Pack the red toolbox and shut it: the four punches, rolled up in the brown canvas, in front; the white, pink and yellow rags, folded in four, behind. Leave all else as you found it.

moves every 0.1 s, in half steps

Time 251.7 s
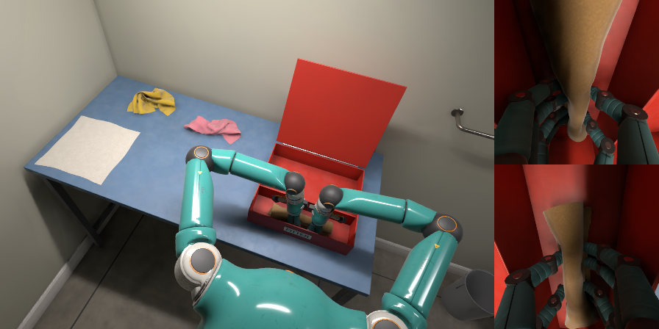C553 R578755380503600509466509406027t500475645i512519646m488519647e640680340 L562755386524597500532492594027t500524645i512479646m488482646e475690398

Rm500507500 Lt500499500
Ri500505500m500505500
Rm500505500
Ri500504500m500505500
R497492494499500502500i500504501 L498492499
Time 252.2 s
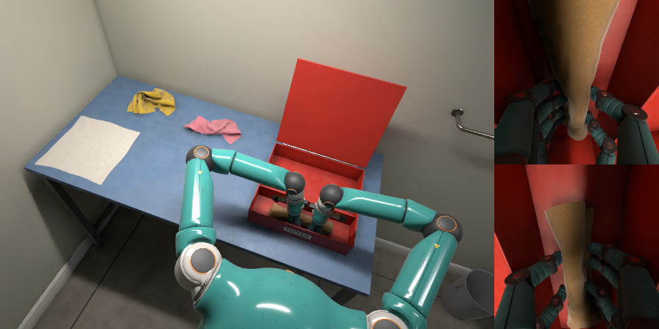C553 R579755380503600509466509406031t500474646i512523646m488523646e640680340 L562755386524597501532491594027t500524646i512479646m488482646e475690398

R497480494497500501500i500505501m500505501 L496478500
R497464494m500505501 L491462500497500501500
R497450494m500505501e500468491 L486448501
R500442491497500501500e502466488 L481442501498500504500
R506442492i500500499m500501500e507466483 L477444501497502505500t500501500i500497500m500494500
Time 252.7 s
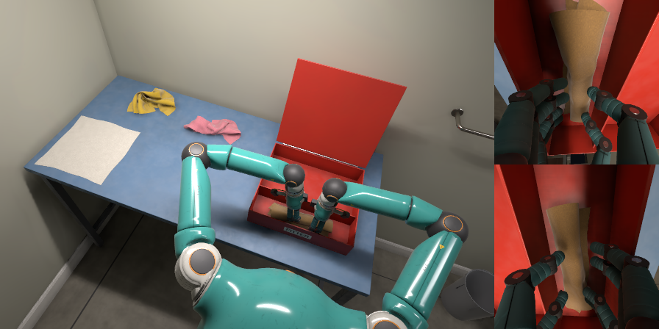C553 R578745379502600507466507406036t500474646i512527647m488528647e641674338 L559744386523597499532493594025t500524645i512480646m488482646e472684397

R510444494497500501500i500498500m500497500 L472446506499502506500
R512448490 L467450507498500508500
R516446488497500501500i500498500 L465448506500500509500
R516448486495500502500 L463452505500502509500
R517448489495500502500 L465450506500502509500
